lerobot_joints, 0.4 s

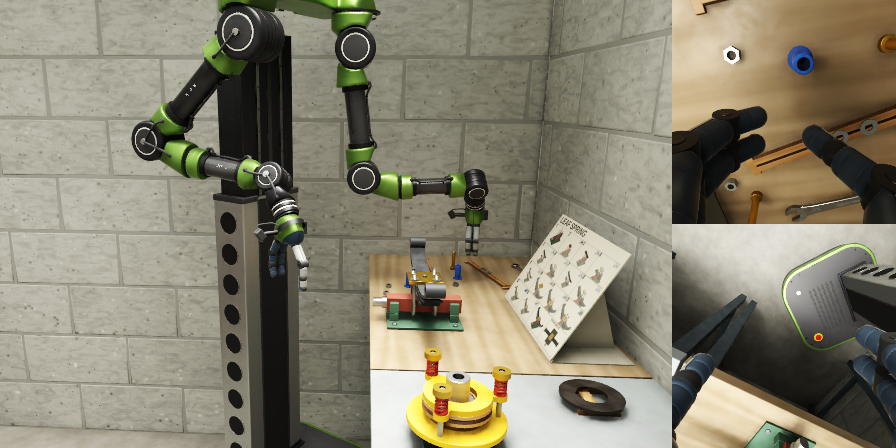R joints -12 -55 137 -26 -51 -136, 193 -234 1017, -1 1 -100, -94 35 1, 103, tips 0 -61 145, 12 59 147, -12 59 147. L joints 32 -1 94 -38 -82 -104, 378 486 951, 1 -1 -100, -28 96 -1, 26, tips 0 22 145, 12 -21 147, -12 -21 147. Torso joints 830. Base. Camera 976 -1180 1435, -55 80 -23, 82 57 1
{"right_j1.pos": -12.4, "right_j2.pos": -54.7, "right_j3.pos": 137.0, "right_j4.pos": -26.4, "right_j5.pos": -50.8, "right_j6.pos": -135.8, "right_grip.pos": 82, "right_thumb_x.pos": 0.0, "right_thumb_y.pos": -60.7, "right_thumb_z.pos": 145.2, "right_index_x.pos": 11.5, "right_index_y.pos": 59.4, "right_index_z.pos": 146.7, "right_middle_x.pos": -11.5, "right_middle_y.pos": 59.4, "right_middle_z.pos": 146.7, "left_j1.pos": 32.2, "left_j2.pos": -1.2, "left_j3.pos": 94.0, "left_j4.pos": -37.9, "left_j5.pos": -81.8, "left_j6.pos": -104.0, "left_grip.pos": 20, "left_thumb_x.pos": 0.0, "left_thumb_y.pos": 22.1, "left_thumb_z.pos": 145.2, "left_index_x.pos": 11.5, "left_index_y.pos": -20.8, "left_index_z.pos": 146.7, "left_middle_x.pos": -11.5, "left_middle_y.pos": -20.9, "left_middle_z.pos": 146.8, "t1.pos": 830.1, "forward.pos": 0.0, "left.pos": 0.0, "turn_left.pos": 0.0}

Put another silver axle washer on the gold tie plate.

{"right_j1.pos": -12.1, "right_j2.pos": -54.8, "right_j3.pos": 137.0, "right_j4.pos": -26.3, "right_j5.pos": -50.6, "right_j6.pos": -136.1, "right_grip.pos": 82, "right_thumb_x.pos": 0.0, "right_thumb_y.pos": -60.8, "right_thumb_z.pos": 145.2, "right_index_x.pos": 11.5, "right_index_y.pos": 59.3, "right_index_z.pos": 146.0, "right_middle_x.pos": -11.5, "right_middle_y.pos": 59.3, "right_middle_z.pos": 146.0, "left_j1.pos": 43.3, "left_j2.pos": 15.8, "left_j3.pos": 69.6, "left_j4.pos": -40.1, "left_j5.pos": -86.9, "left_j6.pos": -86.6, "left_grip.pos": 21, "left_thumb_x.pos": 0.0, "left_thumb_y.pos": 22.8, "left_thumb_z.pos": 145.4, "left_index_x.pos": 11.5, "left_index_y.pos": -20.8, "left_index_z.pos": 146.5, "left_middle_x.pos": -11.5, "left_middle_y.pos": -21.6, "left_middle_z.pos": 146.9, "t1.pos": 830.1, "forward.pos": 0.0, "left.pos": 0.0, "turn_left.pos": 0.0}
